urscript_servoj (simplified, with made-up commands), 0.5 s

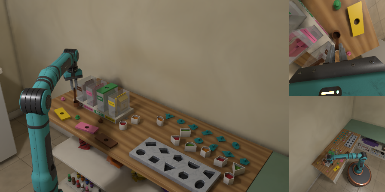R joints -55 1 94 0 85 -33, 414 496 156, 0 0 -100, -100 5 0, 13. Base. Camera -104 -1220 1103, 45 74 -50, 86 -51 2
servoj([-0.9527, 0.0182, 1.6382, -0.0020, 1.4843, -0.5678])
rq_move(225)
set_base([0.000, 0.000, 0.0000])

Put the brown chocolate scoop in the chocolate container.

servoj([-0.9440, 0.0743, 1.3161, 0.0004, 1.7487, -0.3936])
rq_move(233)
set_base([0.000, 0.000, 0.0002])
